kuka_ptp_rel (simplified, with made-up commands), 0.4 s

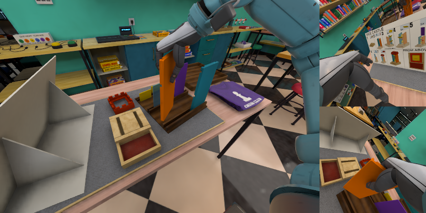R joints 139 62 -80 119 102 -80 30, 503 -204 992, 0 2 -100, 84 54 1, 6, tips 15 36 125, 21 56 126, 4 58 125. L joints 136 65 -84 68 118 -92 -31, 582 413 1003, -4 -10 -99, -71 71 -4, 96, tips 15 12 123, 21 -106 124, 4 -106 125. Torso joints 90. Base. Head -28 42. Camera 250 -39 1144, 66 -35 -67, -47 -88 0

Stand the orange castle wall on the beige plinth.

R: PTP_REL {A1 -4.40, A2 -7.59, A3 2.64, A4 -8.94, A5 6.29, A6 2.59, A7 -17.05}
R: GRIP(0.0)
